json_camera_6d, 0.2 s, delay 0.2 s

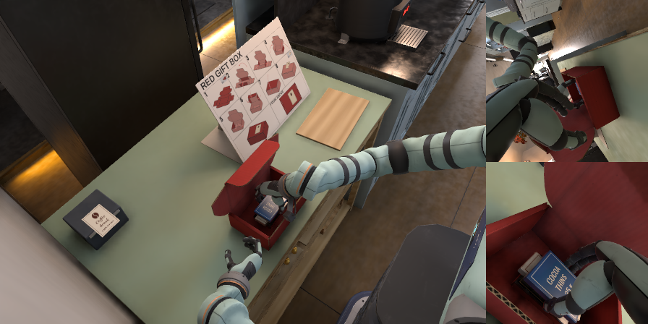R 76 119 936, 8 62 78, -80 -43 42, 50, tips 13 8 105, 18 70 105, 3 71 105. L -11 203 788, -37 -29 88, -89 40 -24, 35, tips 12 -16 104, 18 -63 105, 3 -63 106. Base. Camera 853, -7 -62 -78
{"right": {"position": [0.076, 0.119, 0.936], "rotation": [-0.597, 0.654, -0.465, -0.799, -0.429, 0.422], "gripper": 0.050, "thumb": [0.013, 0.008, 0.105], "index": [0.018, 0.070, 0.105], "middle": [0.003, 0.071, 0.105]}, "left": {"position": [-0.011, 0.203, 0.788], "rotation": [0.282, 0.872, 0.399, -0.885, 0.397, -0.243], "gripper": 0.035, "thumb": [0.012, -0.016, 0.104], "index": [0.018, -0.063, 0.105], "middle": [0.003, -0.063, 0.106]}, "base": [0.000, 0.000, 0.000]}

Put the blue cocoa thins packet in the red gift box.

{"right": {"position": [0.076, 0.119, 0.936], "rotation": [-0.597, 0.654, -0.465, -0.799, -0.429, 0.422], "gripper": 0.052, "thumb": [0.013, 0.006, 0.105], "index": [0.018, 0.072, 0.105], "middle": [0.003, 0.072, 0.105]}, "left": {"position": [-0.011, 0.203, 0.788], "rotation": [0.281, 0.873, 0.399, -0.885, 0.396, -0.243], "gripper": 0.035, "thumb": [0.012, -0.015, 0.104], "index": [0.018, -0.063, 0.106], "middle": [0.003, -0.063, 0.106]}, "base": [0.000, 0.000, 0.000]}
